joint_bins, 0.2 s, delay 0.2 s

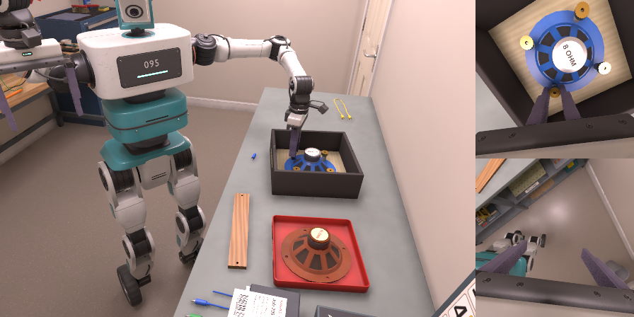R joints -1 120 36 116 -47 103 -139, 297 -325 361, 0 0 -100, 0 -100 0, 128. L joints 68 80 -77 109 -96 83 -119, 391 416 53, 0 0 -100, 53 -85 0, 25. Torso joints 400. Base. Camera 1121 -373 717, -67 49 -55, 58 82 2

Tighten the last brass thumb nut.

128 128 128 128 128 128 128 255 128 128 128 128 128 128 128 80 128 128 128 128
